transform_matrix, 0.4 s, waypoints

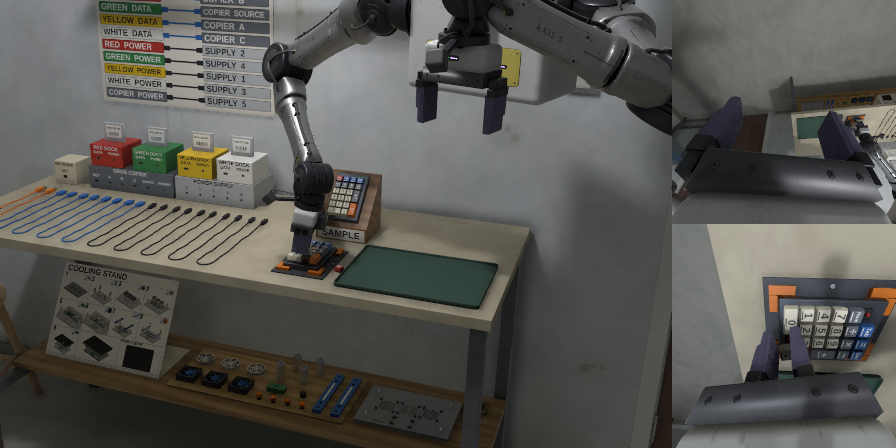R 145 -390 65, 9 -15 -98, -87 -49 0, 18. L 523 225 538, 0 0 -100, 0 -100 0, 94. Base. Camera 1516 783 800, -74 -58 -35, -62 79 1
right matrix: 0.482 -0.872 0.087 0.145 -0.858 -0.490 -0.154 -0.390 0.177 -0.001 -0.984 0.065; gripper: 0.018
left matrix: 1.000 0.000 0.000 0.523 0.000 -1.000 0.000 0.225 0.000 0.000 -1.000 0.538; gripper: 0.094
base: 0.000 0.000 0.000

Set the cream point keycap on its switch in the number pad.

right matrix: 0.298 -0.953 0.057 0.141 -0.937 -0.303 -0.175 -0.399 0.184 -0.001 -0.983 0.058; gripper: 0.014
